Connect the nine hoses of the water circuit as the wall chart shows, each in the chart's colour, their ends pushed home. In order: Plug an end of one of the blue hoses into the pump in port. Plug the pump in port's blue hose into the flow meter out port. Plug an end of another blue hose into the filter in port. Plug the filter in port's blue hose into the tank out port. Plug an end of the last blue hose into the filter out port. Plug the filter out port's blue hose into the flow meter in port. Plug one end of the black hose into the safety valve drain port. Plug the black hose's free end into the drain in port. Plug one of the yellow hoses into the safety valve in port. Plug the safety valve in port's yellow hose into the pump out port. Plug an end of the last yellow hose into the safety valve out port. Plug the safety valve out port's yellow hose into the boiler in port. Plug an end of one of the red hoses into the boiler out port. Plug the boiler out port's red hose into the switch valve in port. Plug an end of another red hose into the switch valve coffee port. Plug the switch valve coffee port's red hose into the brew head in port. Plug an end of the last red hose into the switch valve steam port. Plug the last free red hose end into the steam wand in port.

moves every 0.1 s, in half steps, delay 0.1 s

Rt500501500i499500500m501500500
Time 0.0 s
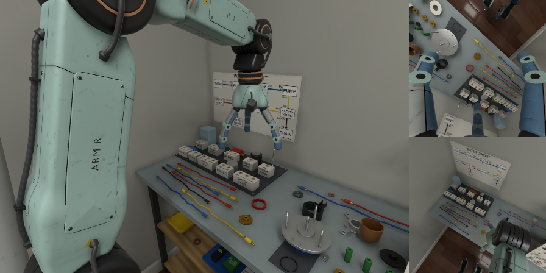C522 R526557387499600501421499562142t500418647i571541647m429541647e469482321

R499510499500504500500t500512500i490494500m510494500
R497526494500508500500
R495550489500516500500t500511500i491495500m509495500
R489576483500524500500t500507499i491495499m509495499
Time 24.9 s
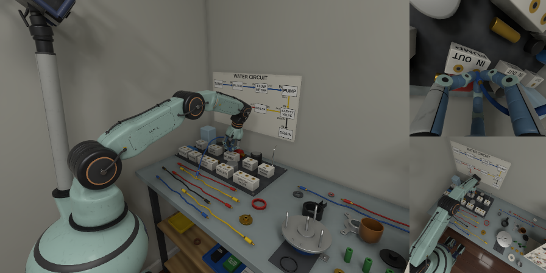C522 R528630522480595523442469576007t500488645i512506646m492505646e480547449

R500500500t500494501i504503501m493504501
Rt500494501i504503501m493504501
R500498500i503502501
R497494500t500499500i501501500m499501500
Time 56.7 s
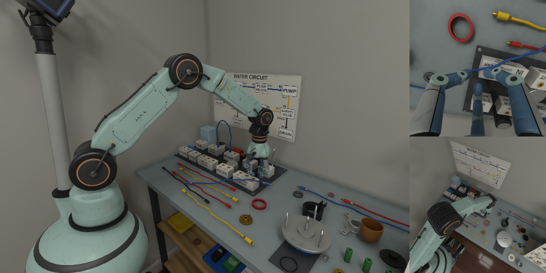C522 R551623447500600500456500590024t500480647i518510647m483510647e482514419

hold
R500498500
hold
R501500498498500499500
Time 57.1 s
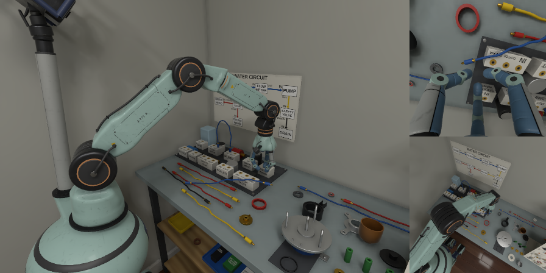C522 R555619449500600500456500590024t500480647i518510647m483510647e483516419

R501504498489500494500
R500506500478500489500
R498510499464500478500
R498514496450498467500
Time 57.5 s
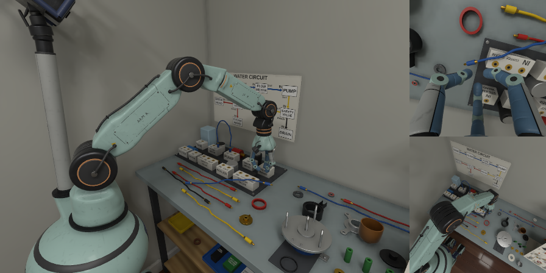C522 R555619448504600492457509590024t500480647i518510647m483510647e482516421

R498514496445494456500
R496516495449488449500
R496516495457482447500
R498518493467474447500
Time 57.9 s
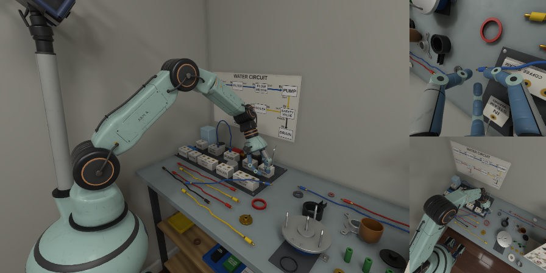C522 R556622446533585458463552576024t500480647i518510647m483510647e477517432

R499518492479468451500
R497518490488464456500
R496518489499462464500
R497516488512462471500
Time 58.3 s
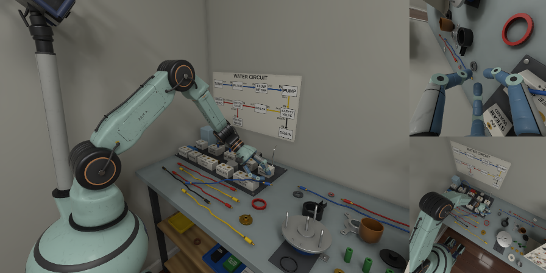C522 R556625444568558456472577558024t500480647i518510647m483510647e473518437

R498514486523464480500
R500516487530464487500
R500516487535468497500
R500518490539472502500
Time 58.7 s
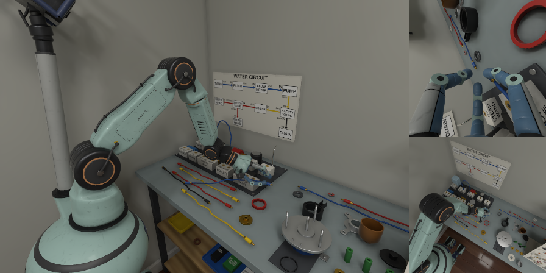C522 R556628441586550485469573561024t500480647i517510647m483510647e475516432

R498520499532480504500
R497522510524488505500
R498518516512492504500
R499514512504496501500
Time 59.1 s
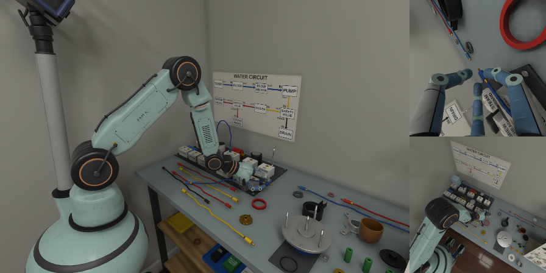C522 R556633442585552509457557570024t500480647i517510647m483510647e480516426

R500508507
hold
hold
hold
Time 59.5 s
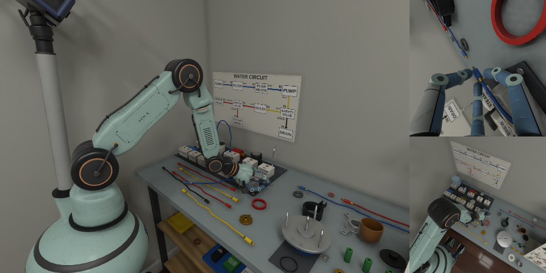C522 R556635443584552512456555571024t500480647i517510647m483510647e481518426

R506502502488502503500
R511506506475504506500
R511508508472504507500
R510508507476504509500
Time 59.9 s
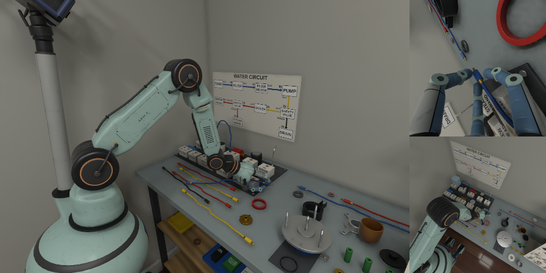C522 R557635444583556504455562565024t500480647i517510647m483510647e480518428

R505506504485502506500
R502502501
hold
Rt500505500i495497500m505497500
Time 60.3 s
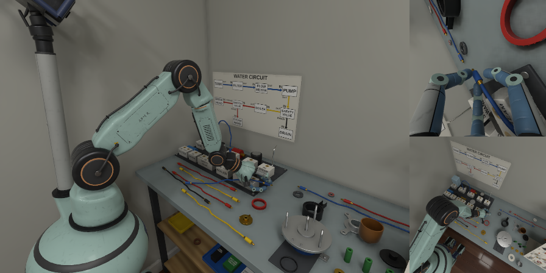C522 R558637445581559498454566559024t500480647i517510647m483510647e479518430

hold
Rt500505500
Rt500505500i495497500m505497500
Rt500501500i499499500m505497500
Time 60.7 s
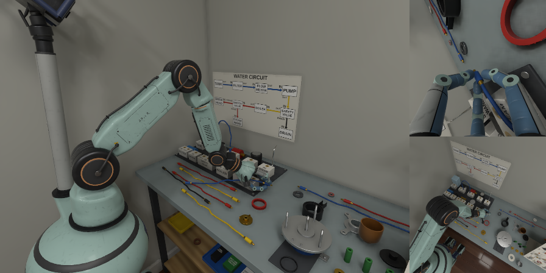C522 R558637445581559498454566560014t500485647i514508647m488507647e479518430

Rm505497500
Rt500502499i497498499m501499499
Rt500510495i487493493m510494493
Rt500517492i479488487m517490488
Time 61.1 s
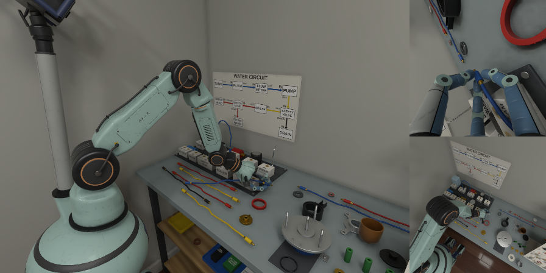C522 R558637445581559498454566560011t500485647i513507648m490506647e479518430

Rt500517491i479488486m519489487
Rt500515492i480488487m518490488
hold
hold
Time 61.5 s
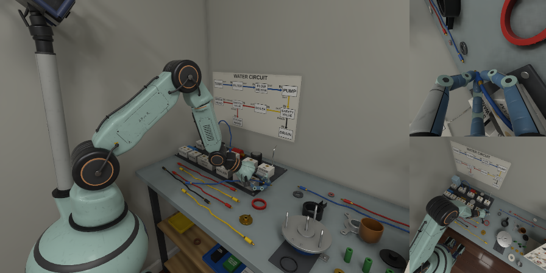C522 R558637445581558498454566560008t500488646i511507647m491505646e479518430

hold
R500486500
R499472502497500500500
R495458504490500497500
